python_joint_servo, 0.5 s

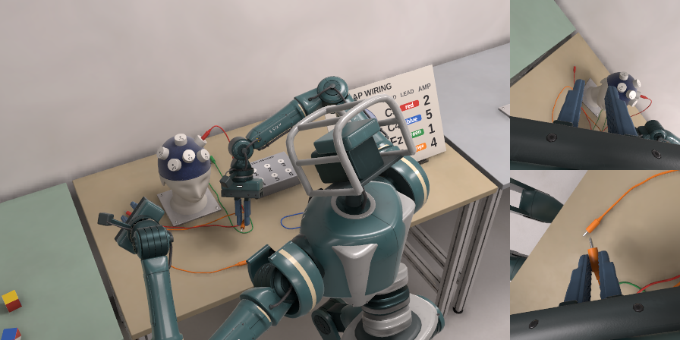R joints 112 16 -114 97 -40 60 -59, 363 43 864, -35 35 -87, 85 51 -13, 11. L joints 138 101 -86 124 -77 72 50, 375 375 1133, 86 -31 -42, -1 -82 58, 27. Torso joints 250. Base. Camera -547 860 2116, 55 -52 -66, -71 -70 -3
right.servo_j([1.960, 0.286, -1.982, 1.694, -0.697, 1.053, -1.028])
right.gripper.move(0.011)
left.servo_j([2.405, 1.767, -1.494, 2.165, -1.338, 1.260, 0.867])
left.gripper.move(0.027)
torso.move(0.250)
base.move(0.000, 0.000, 0.000)

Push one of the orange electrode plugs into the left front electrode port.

right.servo_j([2.111, 0.315, -1.988, 1.698, -0.577, 1.079, -0.668])
right.gripper.move(0.001)
